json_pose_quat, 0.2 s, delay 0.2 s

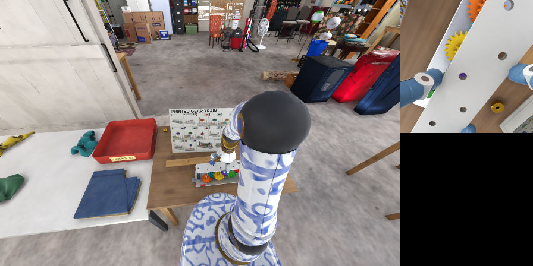R 362 -24 139, 1 1 -100, 100 0 1, 78, tips 0 -35 148, 44 29 147, -44 29 147. Base. Camera 19 142 779, 68 -8 -73, -11 -99 0
{"arm": {"position": [0.362, -0.024, 0.139], "rotation": [0.001, 0.706, 0.708, 0.005], "gripper": 0.078, "thumb": [0.000, -0.035, 0.148], "index": [0.044, 0.029, 0.147], "middle": [-0.044, 0.029, 0.147]}, "base": [0.000, 0.000, 0.000]}

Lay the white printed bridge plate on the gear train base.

{"arm": {"position": [0.362, -0.024, 0.131], "rotation": [0.000, 0.706, 0.708, -0.001], "gripper": 0.063, "thumb": [0.000, -0.027, 0.146], "index": [0.044, 0.025, 0.147], "middle": [-0.044, 0.025, 0.147]}}
